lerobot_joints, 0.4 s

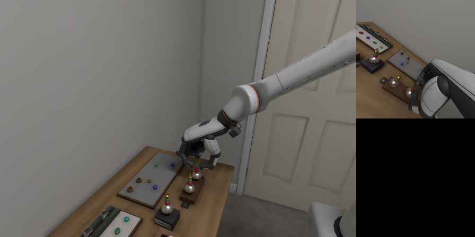R joints 11 -5 132 17 20 -34, 547 -49 68, 0 0 -100, 100 -1 0, 5, tips 24 47 155, 25 86 157, 9 60 103, -14 56 92, -30 55 83. Torso joints 461. Camera 391 516 497, 34 -85 -39, -93 -38 1
{"j1.pos": 11.1, "j2.pos": -4.9, "j3.pos": 132.2, "j4.pos": 16.9, "j5.pos": 19.7, "j6.pos": -34.1, "grip.pos": 4, "thumb_x.pos": 24.4, "thumb_y.pos": 46.7, "thumb_z.pos": 154.6, "index_x.pos": 25.2, "index_y.pos": 86.2, "index_z.pos": 157.0, "middle_x.pos": 8.8, "middle_y.pos": 60.5, "middle_z.pos": 102.8, "ring_x.pos": -14.0, "ring_y.pos": 56.5, "ring_z.pos": 91.6, "little_x.pos": -30.0, "little_y.pos": 54.9, "little_z.pos": 82.7, "t1.pos": 460.9}

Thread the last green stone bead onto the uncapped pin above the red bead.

{"j1.pos": 10.8, "j2.pos": -1.2, "j3.pos": 124.8, "j4.pos": 11.5, "j5.pos": 23.9, "j6.pos": -30.4, "grip.pos": 5, "thumb_x.pos": 24.4, "thumb_y.pos": 46.0, "thumb_z.pos": 154.7, "index_x.pos": 25.2, "index_y.pos": 86.6, "index_z.pos": 156.9, "middle_x.pos": 9.3, "middle_y.pos": 61.4, "middle_z.pos": 105.1, "ring_x.pos": -14.0, "ring_y.pos": 57.5, "ring_z.pos": 93.6, "little_x.pos": -30.2, "little_y.pos": 55.5, "little_z.pos": 84.2, "t1.pos": 460.8}
